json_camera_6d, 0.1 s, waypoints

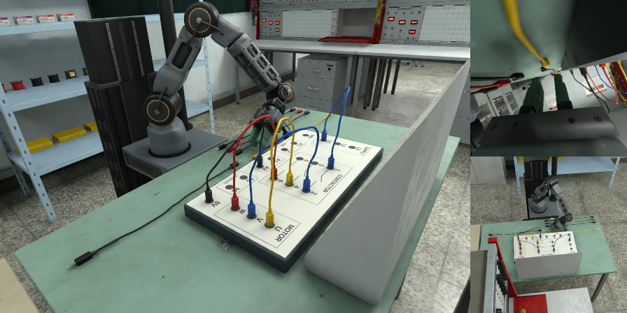R 70 -48 914, -42 83 -37, 71 5 -70, 22. Base. Camera 431, -5 -89 -46
{"arm": {"position": [0.070, -0.048, 0.914], "rotation": [0.562, 0.558, 0.610, 0.710, 0.053, -0.702], "gripper": 0.022}, "base": [0.000, 0.000, 0.000]}

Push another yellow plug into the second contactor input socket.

{"arm": {"position": [0.066, -0.023, 0.914], "rotation": [0.563, 0.560, 0.607, 0.707, 0.053, -0.705], "gripper": 0.022}, "base": [0.000, 0.000, 0.000]}
